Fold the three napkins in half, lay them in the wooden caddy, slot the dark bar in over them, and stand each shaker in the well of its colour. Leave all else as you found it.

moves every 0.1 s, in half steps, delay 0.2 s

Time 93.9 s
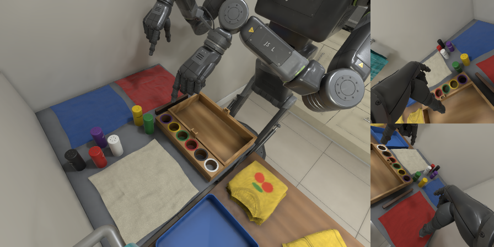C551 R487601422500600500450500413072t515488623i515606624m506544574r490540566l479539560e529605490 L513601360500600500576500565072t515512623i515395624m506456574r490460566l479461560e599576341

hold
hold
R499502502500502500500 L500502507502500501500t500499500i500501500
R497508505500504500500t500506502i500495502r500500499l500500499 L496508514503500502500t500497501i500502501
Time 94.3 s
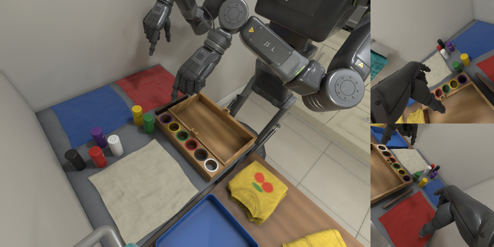C551 R487601422500600500450500413072t515488623i515606624m506544574r490540566l479539560e529605490 L513601360500600500576500565072t515512623i515395624m506456574r490460566l479461560e599576341

R495516508500506500500t500502501i500498501r500501500l501500500 L492516523506500506500i500502501
R492522509500506500500t500506502i500495502r500500499 L490518527506500506500t500496501i500504501
R490526508500508500500t500515503i500485503m500500497r500500497l500500498 L488524533507500507500
R489530510500508500500t500504500i500496500m500499500r499500500l499500500 L486526536509500508500t500497501i500503501
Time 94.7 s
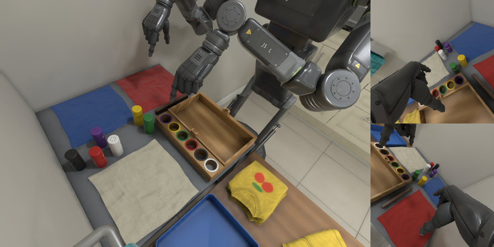C551 R485604423501600500448501415067t515491624i515603625m506544574r490540566l479539559e530605491 L511603364498600503576500565068t515510624i515397624m506456574r490460566l479461560e599578343

R488532511499510502500t500505501i500496501m500499500l499500500 L486530541509500508500t500496501i500505501
R484534514501510503500t500494498i500505498m500500502r500500502l500500501 L484532544511500509500t500490502i500511502m500500498r500500498l500499499
R483536515502512501500t500498499i500502499 L483534546511500509500t500497500i500504500m500500501r500500499l500499500
R483540515500512500500t500507501i500493501m500501499r500500499l501500499 L480536549512500510500i500501499m500500501r500500501l500500501
